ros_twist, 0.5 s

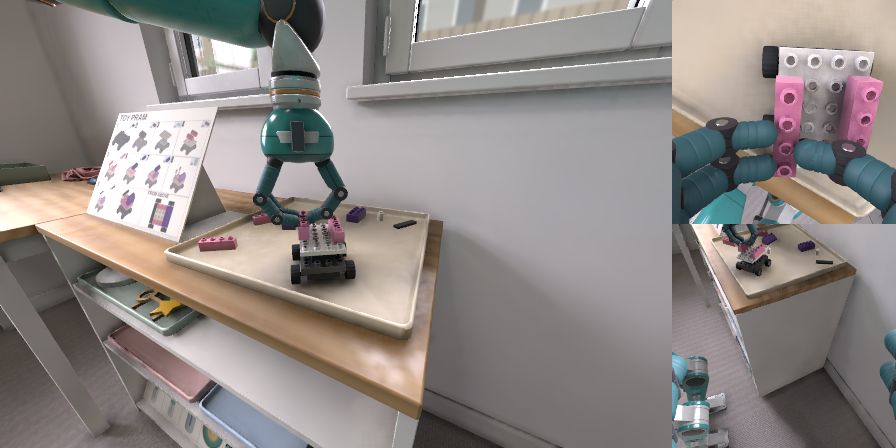R 364 -303 294, 22 82 -52, 97 -23 5, 126, tips 0 -75 146, 12 74 147, -12 74 147. L 380 281 91, 0 0 -100, 73 -68 0, 9, tips 0 14 130, 12 -12 131, -12 -12 131. Base. Head 38 22. Camera 172 57 211, 73 57 -37, 62 -79 0

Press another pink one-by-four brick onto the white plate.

right_twist: {linear: {x: 0.000, y: 0.000, z: 0.000}, angular: {x: 0.00, y: 0.00, z: 0.00}}
right_gripper: {position: 0.126}
right_thumb: {thumb_x: 0.000, thumb_y: 0.000, thumb_z: 0.000}
right_index: {index_x: 0.000, index_y: 0.000, index_z: 0.000}
right_middle: {middle_x: 0.000, middle_y: 0.000, middle_z: 0.000}
left_twist: {linear: {x: 0.001, y: -0.002, z: -0.011}, angular: {x: 0.00, y: 0.00, z: 0.00}}
left_gripper: {position: 0.000}
left_thumb: {thumb_x: 0.000, thumb_y: 0.000, thumb_z: 0.000}
left_index: {index_x: 0.000, index_y: 0.000, index_z: 0.000}
left_middle: {middle_x: 0.000, middle_y: 0.000, middle_z: 0.000}
cmd_vel: {linear: {x: 0.000, y: 0.000}, angular: {z: 0.000}}
head: {pan: 0.00, tilt: 0.00}
